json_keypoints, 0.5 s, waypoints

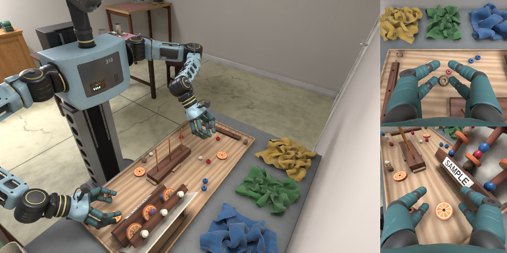R 484 -306 72, 42 72 -56, 87 -50 0, 61, tips 19 -39 131, 19 39 131, -19 39 131, -19 -39 131. L 578 120 149, 67 -1 -74, -1 -100 -1, 13, tips 19 15 130, 19 -14 130, -19 -18 131, -19 18 131. Base. Camera 910 -486 736, -45 64 -63, 81 59 2
{"right": {"points": [434.4, -392.0, 138.8, 449.1, -285.6, 71.6, 519.5, -326.3, 71.8], "thumb": [18.6, -38.9, 131.1], "index": [18.6, 38.6, 131.3], "middle": [-18.6, 38.6, 131.3], "ring": [-18.6, -38.6, 131.3]}, "left": {"points": [497.3, 120.5, 238.5, 577.3, 103.3, 149.2, 577.8, 136.5, 149.4], "thumb": [18.6, 15.4, 129.9], "index": [18.6, -14.0, 129.8], "middle": [-18.6, -18.2, 130.5], "ring": [-18.6, 18.0, 130.9]}, "base": [0.0, 0.0, 0.000]}

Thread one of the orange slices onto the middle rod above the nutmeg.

{"right": {"points": [434.3, -391.9, 138.6, 448.8, -285.5, 71.3, 519.6, -326.4, 71.5], "thumb": [18.6, -39.2, 131.1], "index": [18.6, 39.1, 131.3], "middle": [-18.6, 39.1, 131.3], "ring": [-18.6, -39.1, 131.3]}, "left": {"points": [431.3, 29.1, 287.9, 507.7, 1.3, 198.1, 512.6, 34.0, 198.2], "thumb": [18.6, 15.1, 129.2], "index": [18.6, -13.7, 129.2], "middle": [-18.6, -13.7, 129.2], "ring": [-18.6, 13.7, 129.2]}}
